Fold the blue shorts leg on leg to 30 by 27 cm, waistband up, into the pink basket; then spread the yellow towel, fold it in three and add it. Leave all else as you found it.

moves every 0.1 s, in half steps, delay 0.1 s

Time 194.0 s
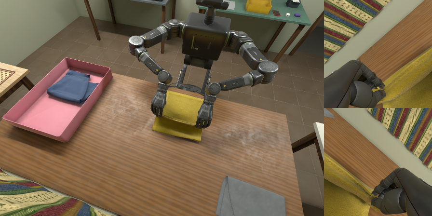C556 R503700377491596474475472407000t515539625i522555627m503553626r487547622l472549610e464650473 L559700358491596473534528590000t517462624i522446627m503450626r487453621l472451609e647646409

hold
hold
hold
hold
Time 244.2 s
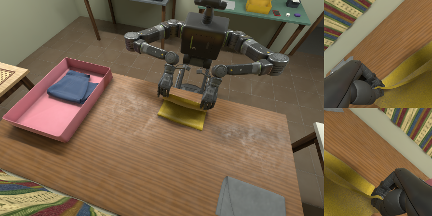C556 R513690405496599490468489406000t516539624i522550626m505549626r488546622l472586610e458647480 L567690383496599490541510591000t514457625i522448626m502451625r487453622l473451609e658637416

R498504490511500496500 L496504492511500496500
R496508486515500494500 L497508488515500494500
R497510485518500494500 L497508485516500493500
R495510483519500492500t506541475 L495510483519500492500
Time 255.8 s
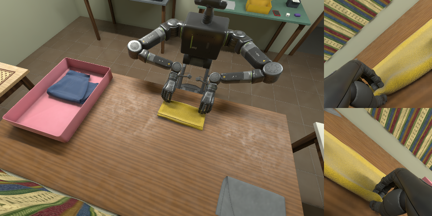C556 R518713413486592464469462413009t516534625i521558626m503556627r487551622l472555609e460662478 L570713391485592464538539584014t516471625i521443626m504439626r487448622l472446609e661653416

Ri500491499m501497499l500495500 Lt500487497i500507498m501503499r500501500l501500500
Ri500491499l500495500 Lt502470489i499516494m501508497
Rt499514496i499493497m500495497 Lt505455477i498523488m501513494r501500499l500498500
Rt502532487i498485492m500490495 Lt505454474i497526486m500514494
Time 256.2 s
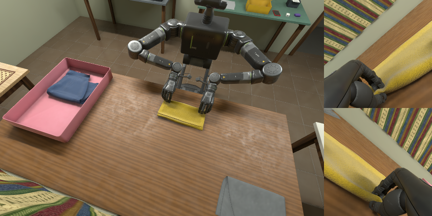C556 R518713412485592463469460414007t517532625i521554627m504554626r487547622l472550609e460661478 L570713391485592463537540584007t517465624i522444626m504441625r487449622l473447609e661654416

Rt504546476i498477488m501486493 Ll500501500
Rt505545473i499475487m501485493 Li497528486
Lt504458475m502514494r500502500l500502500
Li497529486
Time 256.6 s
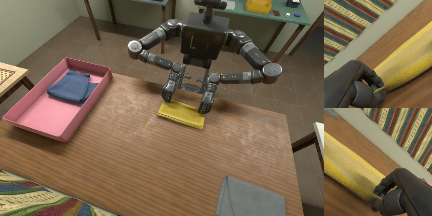C556 R518713412485592463469460414001t518539624i521555626m504554626r487547622l472549609e460661478 L570713391485592463537540584005t518463624i522443627m503442625r488449622l473448609e661654416

Rm501485492 Lt504458475r500503500
Rt504543474 Lt504458475i497530486m500514493l500501500
R500496500498500499500i498474487 L501498498
R497484497 L501486496498500499500t504457474m500515493
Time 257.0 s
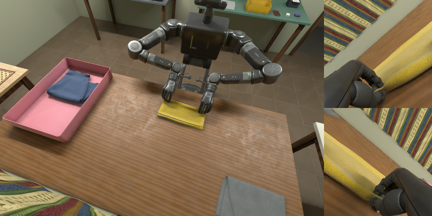C556 R518713412485592463469460414000t518539624i521555626m501552625r487547622l472549609e460661478 L570713391485592463537540584005t517462624i521443627m504442626r487450622l472449610e661654416

R497472495497500500500m504487493 L498474493497500500500i497531485r500502499l500501500e500482500
R495462491496502502500i497473486 L498464490496500502500e500478500
R494458488495500503500 L496458489496500502500r500502499e500476500
R494456485496500502500 L494456488496500502500t505457474l500501500e500478500
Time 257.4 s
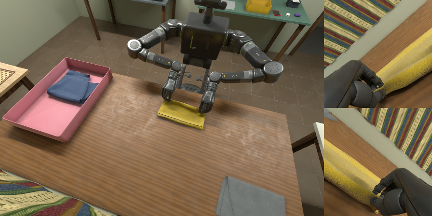C556 R517707410484591461469458415000t519539624i522555626m501551625r487547622l472549609e460659478 L569708389484591461537542583004t517462624i522443627m502444626r487451622l472450610e661650416

R492454481 L491454482
R490452474501500498500 L489454476501498498500m503514493
R487452469504498498500 L488452470504498498500
R485450465504498498500e500462500 L486450466506498499500t504457474
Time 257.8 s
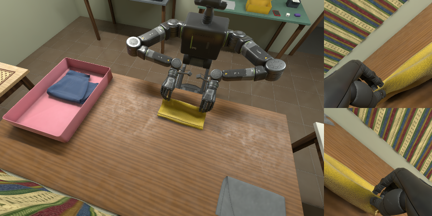C556 R515699405485591461469458414000t519539624i522555626m501551625r487547622l472549609e459653479 L567699384485591461537542583003t518462624i522443627m505444626r487452622l472451610e661645416

R484450462504498498500 L486450463506498499500i496532484
R484448459506498499500 L484448459505498497500
R485446458507498498500 L484446459505500497500e483460499
R485442458508498496500 L484444459508500496500
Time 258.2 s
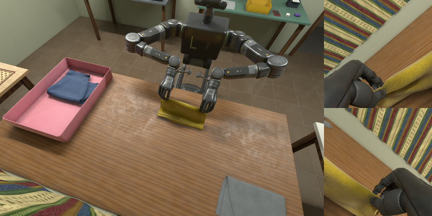C556 R512689397486593465470462412000t519539624i522555626m501551625r487547622l472549609e459646478 L564689376486592464537538585003t518462624i522443627m505443626r487452621l472451610e658639416

R484442459509498495500 L487444462510498498500
R484442459511498496500 L487440462511498496500
R486442460511498496500e514462488 L489440463511498496500
R487442462511496496500 L488440464512498494500
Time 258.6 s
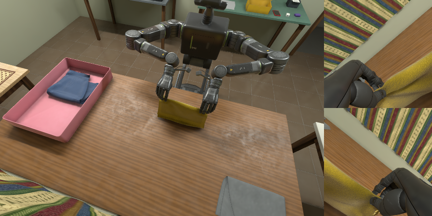C556 R509679389489595472470470409000t519539624i522555626m501551625r487547622l472549609e461640477 L562679368489595471537531588003t518462624i522443627m505444626r487452621l472451610e655632416

R488440464510496498500 L489440468511498496500
R488442467510496498500 L490440474511498496500
R491442473508498496500 L493442479508498496500e478468502
R492444475507498498500 L494444482507500498500
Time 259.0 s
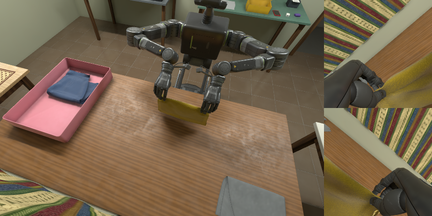C556 R507668382492597478472477407000t519539624i522555626m502550625r487547622l472549609e464634475 L560668363492597478536524590003t518462624i522444627m505444626r487452621l472451610e650626417

R493446479504498498500 L497446485505500497500
R494450482504498498500 L497448488504498498500
R494452485504498498500 L496450489504498498500
R496454486504498498500 L498454490504498498500
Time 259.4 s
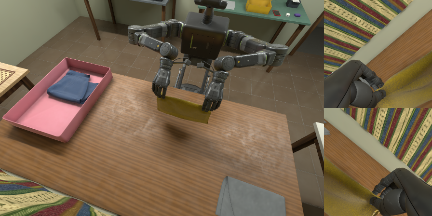C556 R506659379494598481473480406000t519539624i522555626m502550625r487547622l472549609e466631473 L559659360493598481536521591003t518462624i522444627m505444626r487452621l472451610e647622417

R496458489503498500500 L501458493504498498500
R498462490503498500500 L499460494t504456474
R499470494 L500470497503500500500
hold
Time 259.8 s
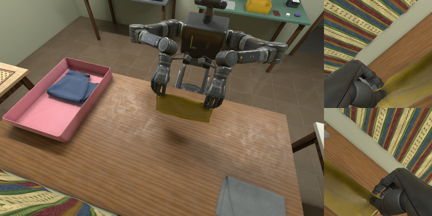C556 R505652376495598483474482405000t519539624i522555626m502550625r487547622l472549609e469628471 L559651359494598483535518592003t518462624i522444627m505444626r487452621l472451610e645619418

hold
R500498503
hold
hold
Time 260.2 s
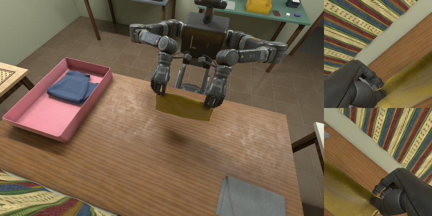C556 R505651376495598483474482405000t519539624i522555626m502550625r487547622l472549609e470627471 L559651358494598484536517592003t518462624i522443627m505444626r487452621l472451610e644619418

hold
hold
hold
hold
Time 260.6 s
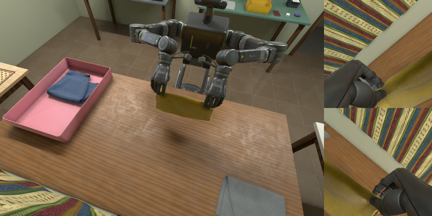C556 R505651376495598483474482405000t519539624i522555626m502550625r487547622l472549609e470627471 L559651358494598483536518592003t518462624i522443627m505444626r487452621l472451610e644619418

hold
hold
hold
hold
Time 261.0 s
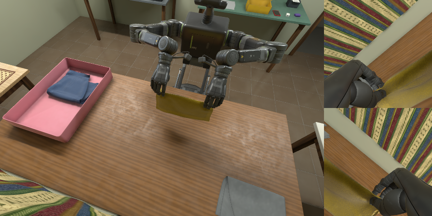C556 R505651376495598483474482405000t519539624i522555626m502550625r487547622l472549609e470627471 L559651358494598483536518592003t518462624i522443627m505444626r487452621l472451610e644619418

hold
hold
hold
hold
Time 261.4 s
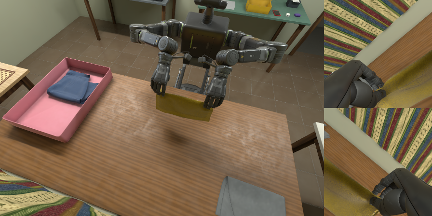C556 R505651376495598483474482405000t519539624i522555626m502550625r487547622l472549609e470627471 L559651358494598483535518592003t518462624i522443627m505444626r487452621l472451610e644619418

hold
hold
hold
hold
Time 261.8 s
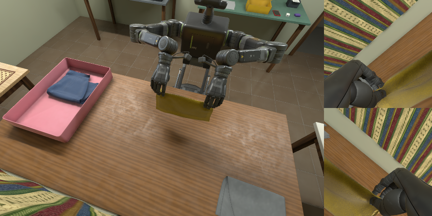C556 R505651376495598483474482405000t519539624i522555626m502550625r487547622l472549609e470627471 L559651358494598483535518592003t518462624i522443627m505444626r487452621l472451610e644619418

hold
B500499500
B500495500
B500490500
B500484500
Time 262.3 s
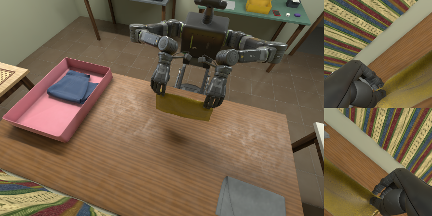C556 R505651376494598483474482405000t519539624i522555626m502550625r487547622l472549609e469627471 L558651358494598484535518592003t518462624i522443627m505444626r487452621l472451610e643619418

B500478500
B500472500
B500466500
B500461500
